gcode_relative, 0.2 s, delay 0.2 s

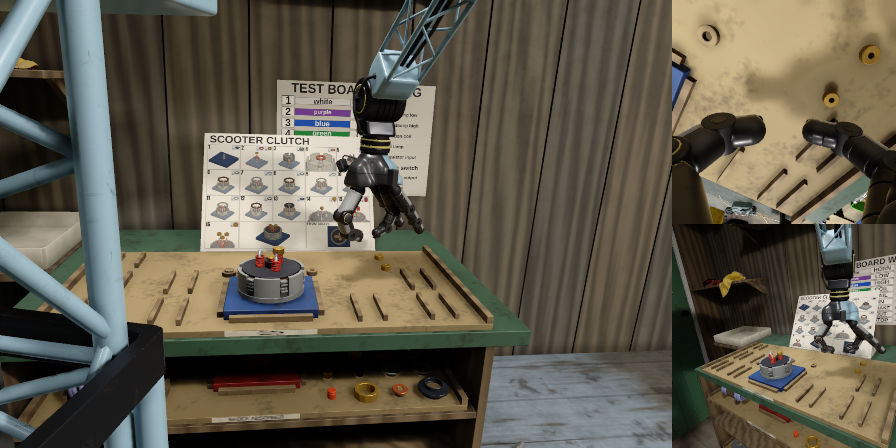R 697 -220 95, -3 2 -100, 75 -67 -3, 31, tips 0 -28 158, 30 125 157, 0 26 160, -30 125 157. Camera -282 -303 405, 95 15 -28, 16 -99 4

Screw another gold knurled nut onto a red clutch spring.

G91 G1 X12.7 Y-12.7 Z-8.3 A-0.3 B-0.5 C8.5 S31.0
